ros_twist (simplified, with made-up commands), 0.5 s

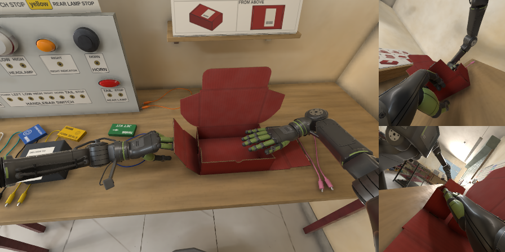R 424 -307 3, -17 52 -83, -9 83 54, 27, tips 51 106 74, 26 141 100, 5 153 101, -18 145 98, -41 127 79. L 433 14 48, 10 -73 -68, -10 67 -74, 33, tips 15 -25 123, 23 -73 125, 6 -73 125, -10 -40 65, -21 -39 59. Base. Camera 98 -7 546, 67 -7 -74, -11 -99 0

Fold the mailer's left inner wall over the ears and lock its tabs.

right_twist: {linear: {x: 0.001, y: -0.001, z: -0.001}, angular: {x: 0.00, y: 0.00, z: 0.00}}
right_gripper: {position: 0.029}
right_thumb: {thumb_x: -0.006, thumb_y: 0.003, thumb_z: 0.000}
right_index: {index_x: 0.001, index_y: -0.001, index_z: 0.001}
right_middle: {middle_x: 0.000, middle_y: 0.000, middle_z: 0.000}
right_ring: {ring_x: 0.000, ring_y: 0.000, ring_z: 0.000}
right_little: {little_x: 0.000, little_y: 0.003, little_z: -0.005}
left_twist: {linear: {x: -0.001, y: -0.094, z: 0.058}, angular: {x: -0.02, y: 0.00, z: -0.19}}
left_gripper: {position: 0.056}
left_thumb: {thumb_x: 0.001, thumb_y: 0.011, thumb_z: 0.000}
left_index: {index_x: 0.001, index_y: -0.011, index_z: 0.000}
left_middle: {middle_x: 0.000, middle_y: -0.022, middle_z: 0.001}
left_ring: {ring_x: 0.000, ring_y: 0.000, ring_z: 0.000}
left_little: {little_x: 0.000, little_y: 0.000, little_z: 0.000}
cmd_vel: {linear: {x: 0.000, y: 0.000}, angular: {z: 0.000}}
